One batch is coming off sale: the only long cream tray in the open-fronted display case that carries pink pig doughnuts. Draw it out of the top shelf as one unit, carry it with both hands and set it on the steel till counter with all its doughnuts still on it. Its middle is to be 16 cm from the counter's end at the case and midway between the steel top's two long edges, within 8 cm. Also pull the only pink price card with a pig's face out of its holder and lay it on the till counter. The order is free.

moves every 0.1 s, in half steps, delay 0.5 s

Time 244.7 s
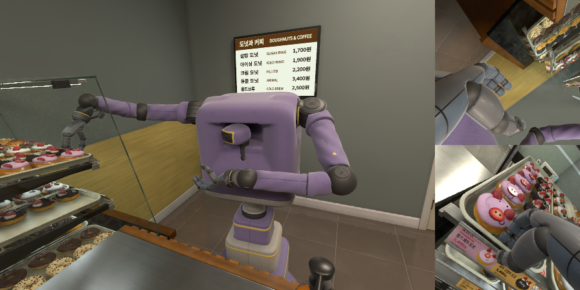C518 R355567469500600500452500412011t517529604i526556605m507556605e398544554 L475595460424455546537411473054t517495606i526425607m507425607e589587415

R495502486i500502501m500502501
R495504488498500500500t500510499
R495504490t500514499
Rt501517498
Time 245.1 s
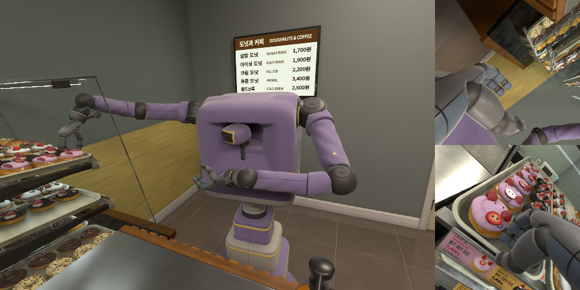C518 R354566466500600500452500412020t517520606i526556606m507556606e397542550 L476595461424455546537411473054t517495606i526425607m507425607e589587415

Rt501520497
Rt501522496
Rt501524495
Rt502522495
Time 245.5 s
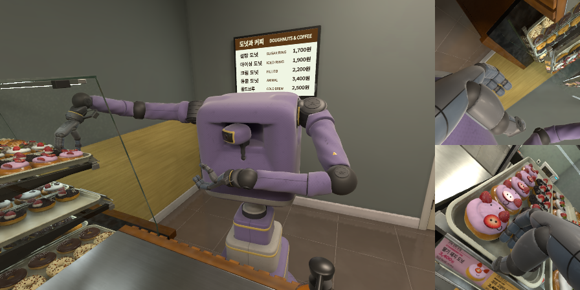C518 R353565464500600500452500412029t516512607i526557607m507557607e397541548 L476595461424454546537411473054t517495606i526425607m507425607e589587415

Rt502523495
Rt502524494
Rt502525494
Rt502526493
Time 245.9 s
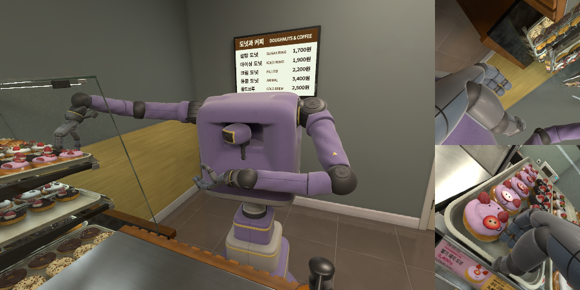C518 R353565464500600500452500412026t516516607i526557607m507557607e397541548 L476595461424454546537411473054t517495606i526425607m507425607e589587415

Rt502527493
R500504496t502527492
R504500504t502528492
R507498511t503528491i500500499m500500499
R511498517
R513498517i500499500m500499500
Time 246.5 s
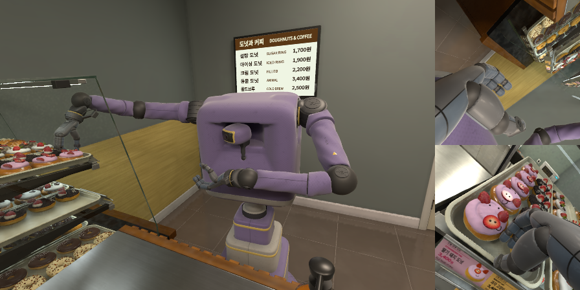C518 R353565464501600500452501412024t516518606i526557607m507557607e397541548 L476595461424454546537411473054t517495606i526425607m507425607e589587415

R511502513t502517493
R509504507t501512494
R506506504500500500500t501507496
R504506498t501503499
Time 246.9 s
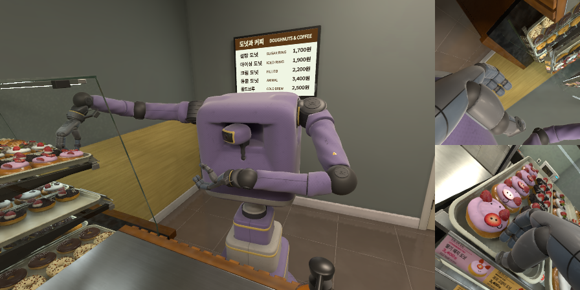C518 R354565467501600500452501412014t517528605i526558607m507558607e397543551 L475595460424455546537411473054t517495606i526425607m507425607e589587415

R499506492t501499501
R497506490t501497502
R497508488t502496502
R495510488t502496502i500499500m500499500
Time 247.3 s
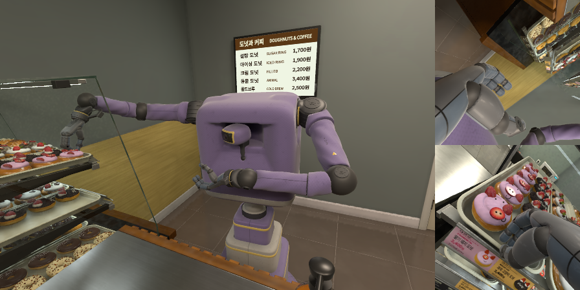C518 R356566470500600500452500412003t517538601i526557607m507557607e398544554 L476595460424455546537411473054t517495606i526425607m507425607e589587415

R493510487t503497501
R493512487i500498500m500498500
R495514488t503501500i500499500m500499500
R495514492
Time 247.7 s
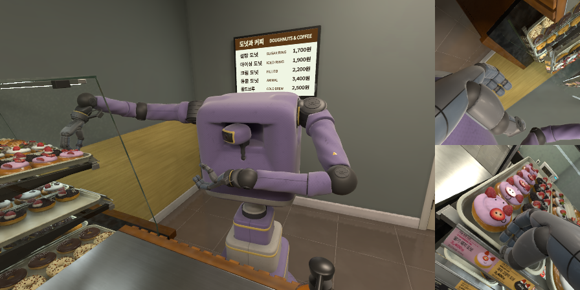C518 R355566468500600500452500412008t516533603i526557607m507557607e398543553 L476595461424454546537411473054t517495606i526425607m507425607e589587415

R498514494t503506500
R498514494t503509499
hold
Rt503513498
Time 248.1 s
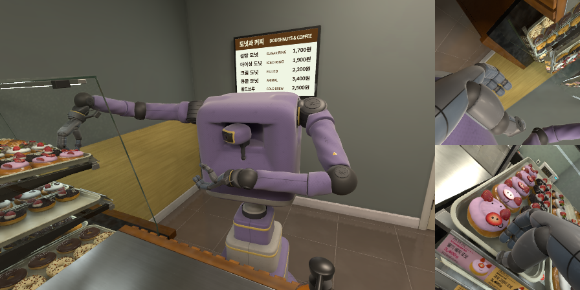C518 R354565466500600500452500412016t516523605i526555607m507555607e397542550 L476595461424454546537411473054t517495606i526425607m507425607e589587415

Rt503514498
Rt503515498
Rt504516497
Rt504517497
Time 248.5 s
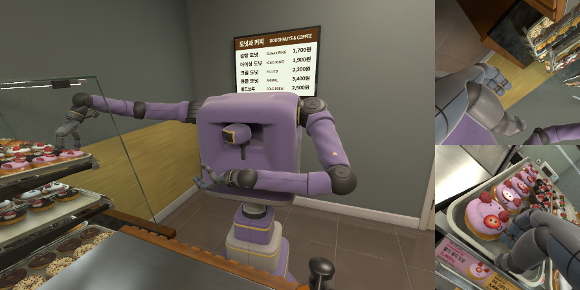C518 R353565465500600500452500412020t516519606i526555607m507555607e397542548 L476595461424454546537411473054t517495606i526425607m507425607e589587415

Rt504518496
hold
Rt504519495
Rt504517495i500503500m500503500
R502508500
R504498506
R509494511t503514495i500503500m500503500
R513496517t503512496i500502500m500502500
R516498519t502509497
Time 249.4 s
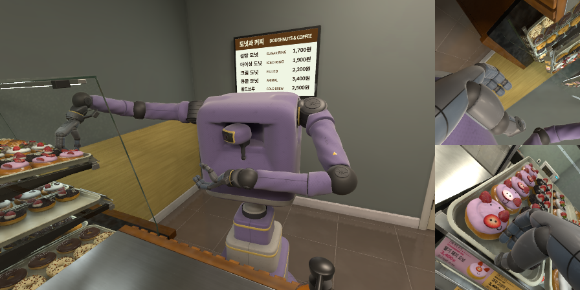C518 R353565465501600501452501412019t517521606i526555607m507555607e397542549 L476595461424454546537411473054t517495606i526425607m507425607e589587415

R516502519t501504498
R511506515t499497501
R507510507t498490503
R502508502t497489503
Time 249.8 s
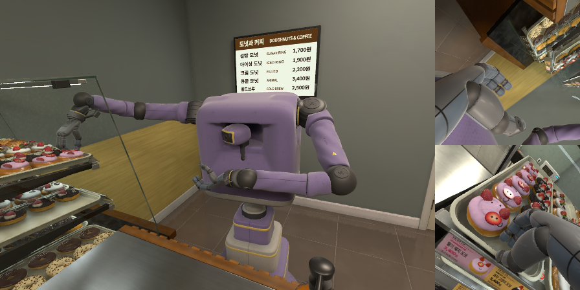C518 R354565467501600501452501412014t518529604i526559607m507559607e397543552 L475595460424455546537411473054t517495606i526425607m507425607e589587415

R500502498t498491502
R500498494
R500498494
hold
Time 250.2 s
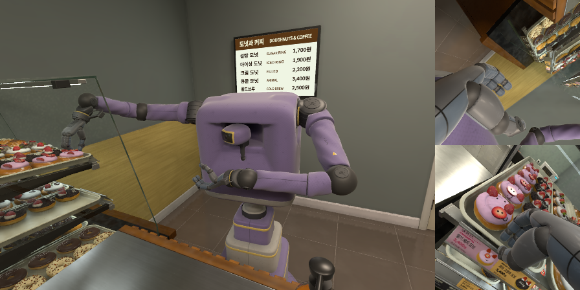C518 R356567470500600500452500412014t519530603i526559607m507559607e398545555 L475595460424455546537411473054t517495606i526425607m507425607e589587415

R502496500
hold
hold
R502496498t500501500i500499500m500499500
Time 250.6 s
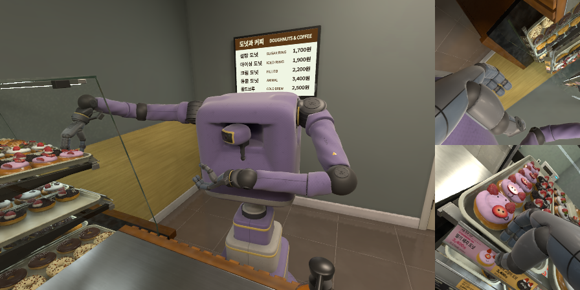C518 R355568469500600500452500412022t517522605i526559607m507559607e398544554 L475595460424455546537411473054t517495606i526425607m507425607e589587415

R502494496t500505499i500496499m500498499
R500494494t500501500i500499500m500499500
R498496494t500506499i500496499m500498499
R497496490
R497498488t500508499
R495498486i500497499m500499500
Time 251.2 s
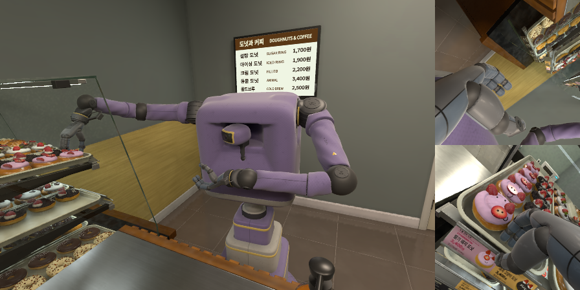C518 R355568468500600500452500412022t517522605i526559607m507559607e398544553 L475595460424455546537411473054t517495606i526425607m507425607e589587415

R493500485t501511498i500497499
R495500484t500506499i500501501m500501501
R495502486t500510499m500502501
R495502488t501513498m500503501
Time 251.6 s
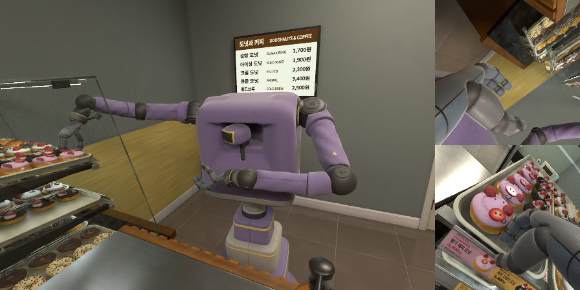C518 R354567467501600500452500412020t517520606i526556606m507556606e397543551 L476595461424455546537411473054t517495606i526425607m507425607e589587415

R497502490t501518498i500502501m500503501
R497502492t501522497
Rt501525496
Rt502527495i500502500
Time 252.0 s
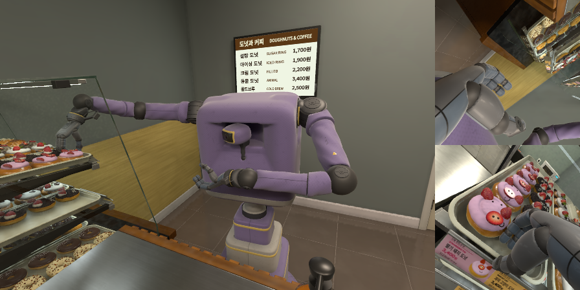C518 R353567465501600500452501412027t516512607i526555606m507555606e397542549 L476595461424455546537411473054t517495606i526425607m507425607e589587415

Rt502529494
Rt502531493m500502500
Rt502533492
Rt502534491
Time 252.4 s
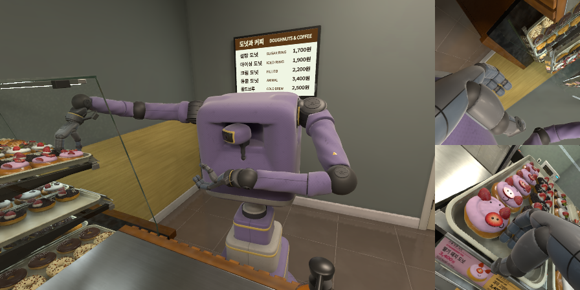C518 R353567464501600501452501412031t516510607i526556607m507556607e397542548 L476595461424454546537411473054t517495606i526425607m507425607e589587415

Rt503534490
Rt503535490i500499500
Rt504536489
Rt504536488m500499500
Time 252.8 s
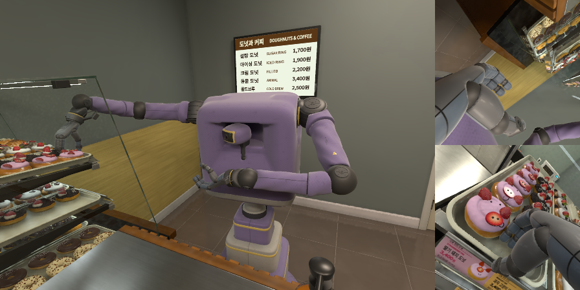C518 R353567465501600501452501412029t516513606i526558607m507558607e397542548 L476595461424455546537411473054t517495606i526425607m507425607e589587415

Rt504536487
Rt503531491i500497500m500497500
R495502486t502519496i500497499m500498499
R495500486t502516497i500495498m500498499
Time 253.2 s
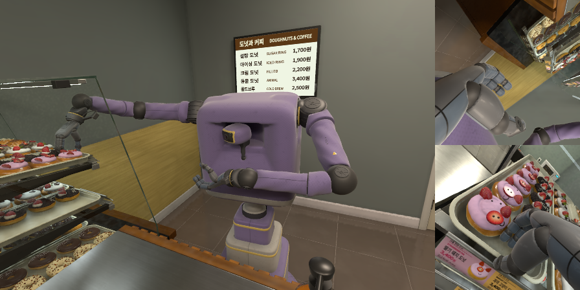C518 R353567465501600501452502412026t516516607i526558607m507558607e397542548 L476595461424454546537411473054t517495606i526425607m507425607e589587415

Rm500498499
Rt501519497i500496499m500498500
Rt501522496i500496499m500499500
Rt502523496
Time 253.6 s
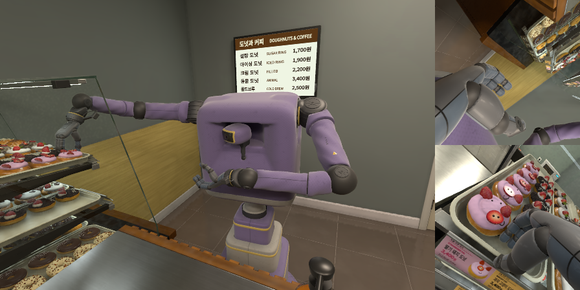C518 R353567465501600501452502412024t516516607i526555606m507555606e397542548 L476595461424455546537411473054t517495606i526425607m507425607e589587415

R500500494t502524495i500497499
Rt502525495i500496499m500500501
Rt502526494i500496498m500499500
Rt502527494i500496498
Rt502528494i500496498
Rt502528493i500496498
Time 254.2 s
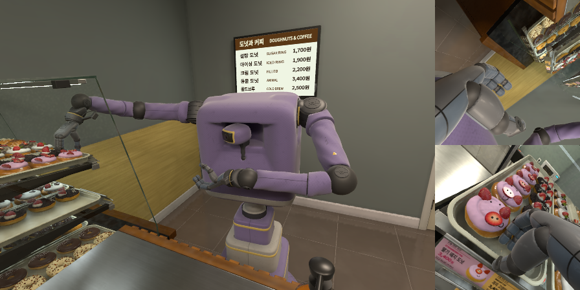C518 R353567464501600501452501412022t516514607i526551605m507551605e397542548 L476595461424455546537411473054t517495606i526425607m507425607e589587415

Rt502529493i500496498m500501500
Rt502530492i500495498m500501500
Rt502530492i500495498m500501500
Rt503531491i500495498m500501500
Rt503532491i500495498m500501501
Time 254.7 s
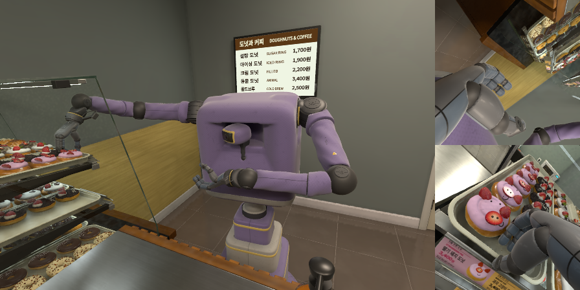C518 R353567465501600501452501412017t516515607i526548604m507548604e397542548 L476595461424455546537411473054t517495606i526425607m507425607e589587415

Rt503533490i500495498m500501501
Rt503533490i500495498
Rt503534489m500502501
Rt503535488i500495497
Rt503535488i500495497m500502501
Rt503536488i500494497
Rt503534489i500496498
Rt503532490i500498499m500504502
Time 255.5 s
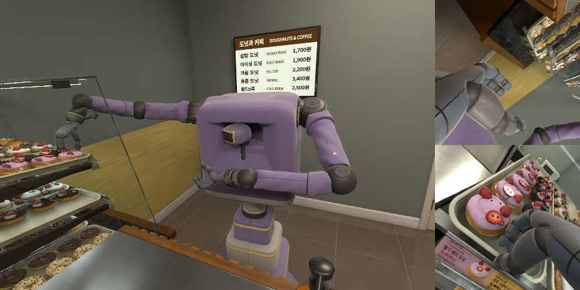C518 R353567465501600501452502412012t517517607i526545602m507545602e397542548 L476595461424455546537411473054t517495606i526425607m507425607e589587415

Rt503528492i500500499m500505503
Rt501511499i500507505m500507505
R499500488t500507499i500506504m500506504
R502498494i500505503m500505503
Rt501506499i500502501m500502501
Rt501508498
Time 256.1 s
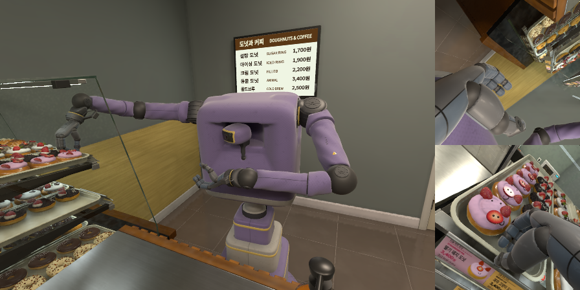C518 R353567465501600501452501412004t517525606i526544602m507544602e397542548 L476595461424455546537411473054t517495606i526425607m507425607e589587415

Rt501508499
Rt501509499
Rt501507499i500501500m500501500
R502500500t501503498i500505500m500505500
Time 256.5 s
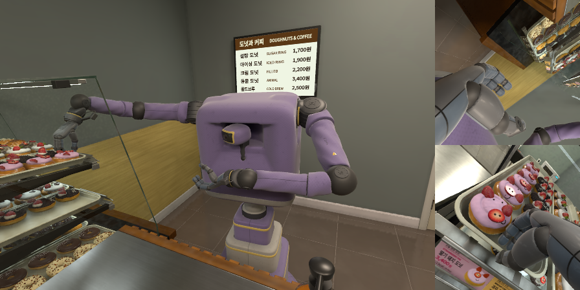C518 R352567463501600500452500412010t516525606i526551606m507551606e396542548 L475595460424455546537411473054t517495606i526425607m507425607e589587415

R504502502t501502498
R504506504t501501498
R504506506t501502499i500500499m500500499
R506506506i500499500m500499500
R506504504t500501500
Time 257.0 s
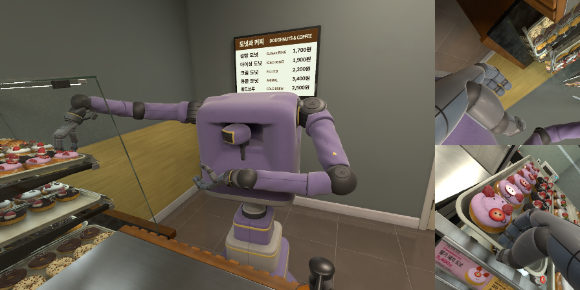C518 R352567463500600500452500412010t517527606i526552607m507552607e397542548 L476595460424455546537411473054t517495606i526425607m507425607e589587415

Rt500498501
hold
R502498502t499502501
Rt500504500
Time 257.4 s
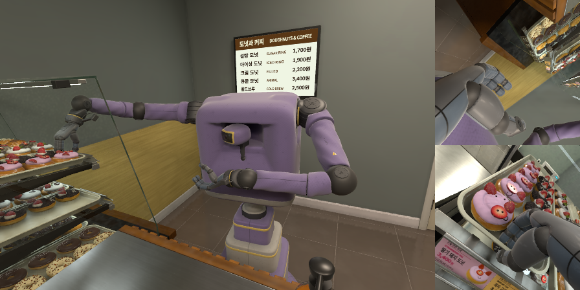C518 R353569464500600500452500412011t517528605i526555606m507555606e397543549 L475595460424455546537411473054t517495606i526425607m507425607e589587415

Rt500505500
Rt500505500
Rt500504500
R502498500t500500499i500498500m500499500
Rt501513495i500489496m500494498
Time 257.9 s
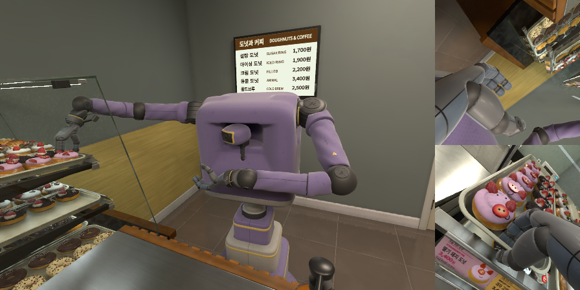C518 R353569464500600500452500412010t517529606i526555607m507555607e397543549 L475595460424455546537411473054t517495606i526425607m507425607e589587415

Rt503525487i500482491m500489496
Rt504532482i500478488m500488495
hold
hold
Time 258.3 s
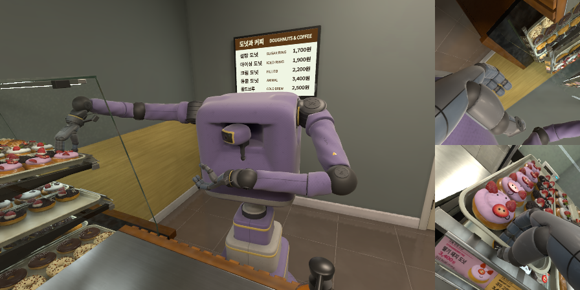C518 R353569464500600500452500412007t517531606i526555607m507555607e397543549 L475595460424455546537411473054t517495606i526425607m507425607e589587415

hold
hold
hold
hold
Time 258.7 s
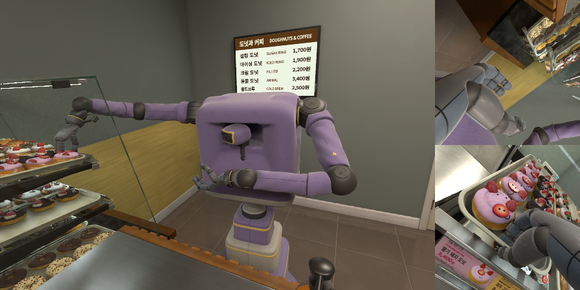C518 R352569464500600499452500412002t517534605i526552606m507552606e397543549 L475595460424455546537411473054t517495606i526425607m507425607e589587415

hold
R504490502
R504484502
R504478502
R504474502
R504474502
R504474500
R504474502
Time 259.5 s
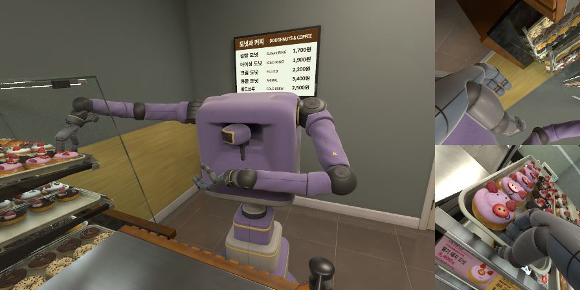C518 R352569464500600499452499412003t517534605i526552606m507552606e397543550 L475595460424455546537411473054t517495606i526425607m507425607e589587415

R504478504
R507482507
R511486513
R514490519i500479488m500488495
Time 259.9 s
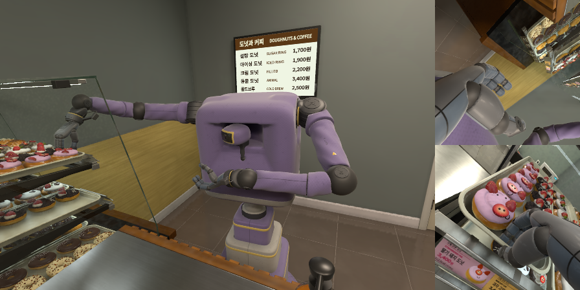C518 R353566464500600499452499412002t517534605i526552606m507552606e397542549 L475595460424455546537411473054t517495606i526425607m507425607e589587415

R514490523
R516490523
R516492521
R516494519
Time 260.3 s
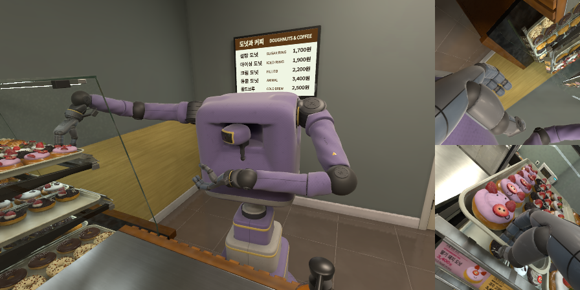C518 R353563464500600499452499412002t517534604i526552606m507552606e397542550 L475595460424455546537411473054t517495606i526425607m507425607e589587415

R514492521
R514492521
R516492523
R516492523
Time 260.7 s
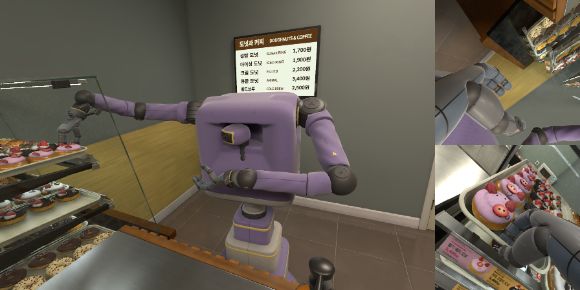C518 R355563468500600499452499412002t517534604i526552606m507552606e398544553 L475595460424455546537411473054t517495606i526425607m507425607e589587415

R514492521
R514492521
R516492521
R516492521
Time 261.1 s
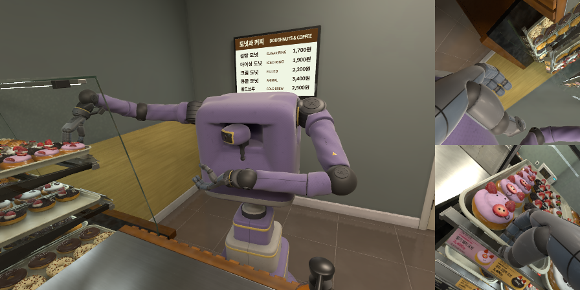C518 R357563472500600499452499412002t517534604i526552606m507552606e399545557 L475595460424455546537411473054t517495606i526425607m507425607e589587415

R514494519
R511496515e502508504
R509502511e500510500 Le496500498
R507506507
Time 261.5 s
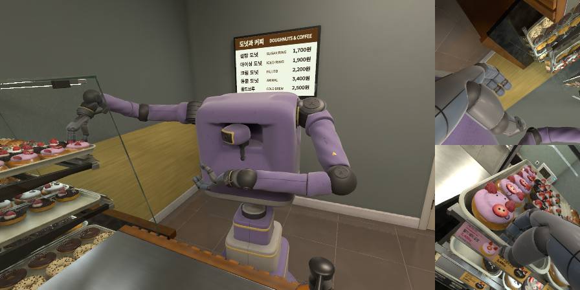C518 R359563476500600499452499412002t517534604i526552606m507552606e400547560 L475595460424455546537411473054t517495606i526425607m507425607e589587415

R506504504
R506506504
R504504502
hold
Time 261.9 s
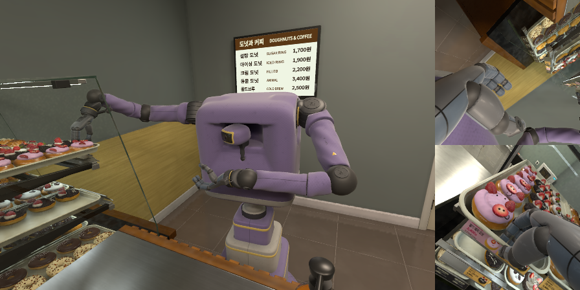C518 R360564479500600499452499412002t517534604i526552606m507552606e401549563 L475595460424455546537411473054t517495606i526425607m507425607e589587414

hold
Rt503523489i500484492m500491497
Rt501508497i500494498m500497499
Rt500499500i500501500m500501500
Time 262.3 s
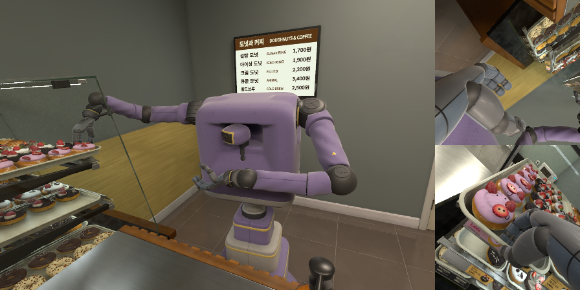C518 R361566479500600499452499412002t517534604i526552606m507552606e402550564 L475595460424455546537411473054t517495606i526425607m507425607e589587415

Rt500497500i500503500m500503500
Rt500496500i500505500m500505500
Rt500490500i500508500m500508500
Ri500509501m500509501
Rt500493501i500508501m500508501
Ri500507501m500507501
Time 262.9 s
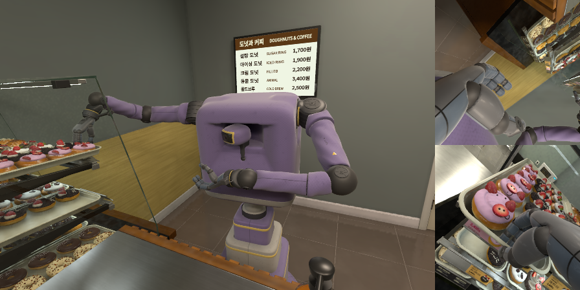C518 R361566479500600499452499412005t517532605i526553606m507553606e402549563 L475595460424455546537411473054t517495606i526425607m507425607e589587415

Ri500505501
Rm500504501
hold
hold
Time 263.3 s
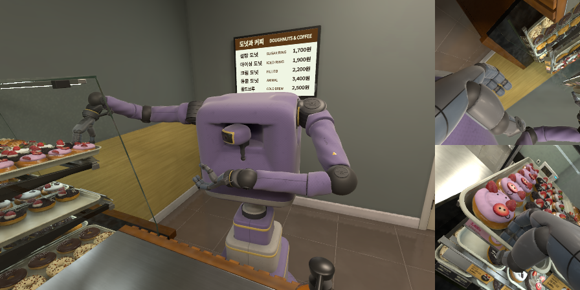C518 R361566479500600500452500412021t517523605i526560606m507560606e402549563 L476595460424455546537411473054t517495606i526425607m507425607e589587415

Rm500502502
Ri500501502
R502488502m500501502
R504476504i500501501m500501501
R509464509i500497500m500498500
R514458519i500495499m500496499
R521460534m500496499
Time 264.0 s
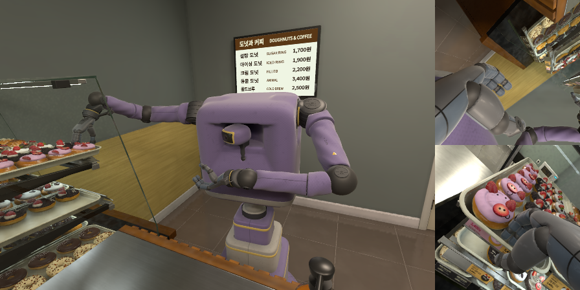C518 R361566479500600500452500412026t517521606i526563606m507563606e402549563 L476595460424455546537411473054t517495606i526425607m507425607e588587415

R530464548m500497499
R535474559
R537482565e521532532
R537490561
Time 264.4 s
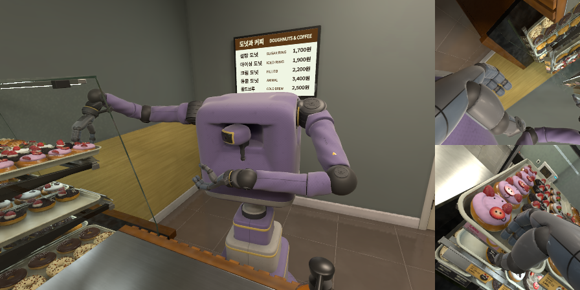C518 R362561481500600500452500412026t517521606i526563608m507563608e401549563 L475595460424455546537411473054t517495606i526425607m507425607e589587415

R532496552
R520498530
R509498509
hold
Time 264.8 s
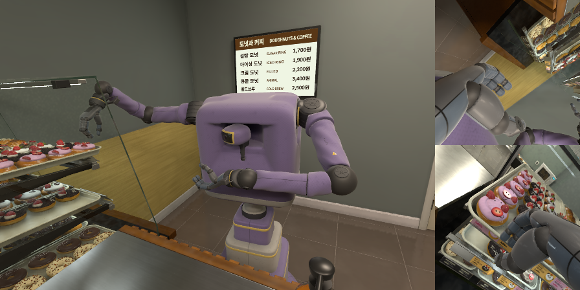C518 R368555492500600500452500412022t517521606i526559607m507559607e405554569 L475595460424455546537411473054t517495606i526425607m507425607e589587415

hold
R502496502
R502490504e502486506 L504490502e500500504
R502478504e505464514 L504480502e503494508
